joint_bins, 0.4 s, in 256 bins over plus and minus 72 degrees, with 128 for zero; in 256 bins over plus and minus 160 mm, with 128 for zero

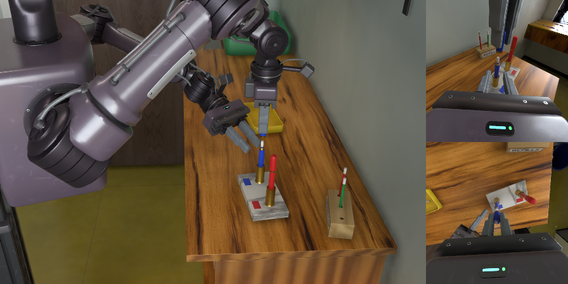R joints 131 0 -127 86 -56 43 -160, 504 14 177, 1 0 -100, -42 -91 0, 13. L joints 66 65 -88 116 -14 11 66, 492 49 108, 33 -86 -39, -93 -36 0, 28. Torso joints 653. Base. Camera 56 -864 740, 30 80 -53, 94 -34 1

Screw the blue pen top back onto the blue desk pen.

126 126 127 125 128 129 128 0 123 130 127 127 136 133 125 64 128 128 128 128
